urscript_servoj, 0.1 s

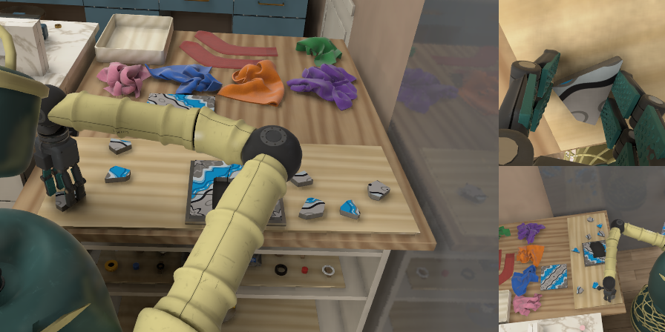R joints 103 -11 96 106 103 90 -70, 361 356 858, -1 0 -100, 15 -99 0, 52. Torso joints 420. Base. Camera -63 -492 1615, 64 47 -60, 63 -77 6
servoj([1.7896, -0.1991, 1.6789, 1.8568, 1.7991, 1.5662, -1.2270])
rq_move(136)
set_torso([0.420])
set_base([0.000, 0.000, 0.0000])

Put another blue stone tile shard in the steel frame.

servoj([1.7952, -0.1982, 1.6866, 1.8545, 1.8059, 1.5707, -1.2286])
rq_move(155)
set_base([0.000, 0.000, -0.0003])
